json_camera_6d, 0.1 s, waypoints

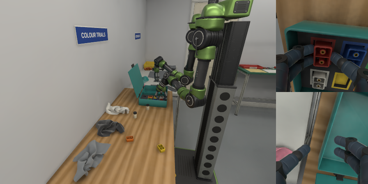R 205 -144 1627, 1 92 39, 14 38 -91, 42, tips 0 -30 145, 12 30 147, -12 29 147. L 217 70 1330, 11 88 46, -98 0 22, 25, tips 0 22 145, 12 -20 146, -12 -20 146. Base. Camera 1494, 0 -92 -38
{"right": {"position": [0.205, -0.144, 1.627], "rotation": [0.990, -0.062, 0.130, 0.144, 0.384, -0.912], "gripper": 0.042, "thumb": [0.000, -0.030, 0.145], "index": [0.012, 0.030, 0.147], "middle": [-0.012, 0.029, 0.147]}, "left": {"position": [0.217, 0.070, 1.330], "rotation": [-0.195, 0.470, -0.861, -0.975, 0.002, 0.222], "gripper": 0.025, "thumb": [0.000, 0.022, 0.145], "index": [0.012, -0.020, 0.146], "middle": [-0.012, -0.020, 0.146]}, "base": [0.000, 0.000, 0.000]}

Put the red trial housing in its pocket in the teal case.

{"right": {"position": [0.204, -0.144, 1.627], "rotation": [0.987, -0.068, 0.143, 0.158, 0.383, -0.910], "gripper": 0.042, "thumb": [0.000, -0.029, 0.145], "index": [0.012, 0.030, 0.147], "middle": [-0.012, 0.029, 0.146]}, "left": {"position": [0.216, 0.071, 1.330], "rotation": [-0.195, 0.469, -0.861, -0.975, 0.003, 0.223], "gripper": 0.028, "thumb": [0.000, 0.025, 0.145], "index": [0.012, -0.022, 0.147], "middle": [-0.012, -0.022, 0.146]}, "base": [0.000, 0.000, 0.000]}
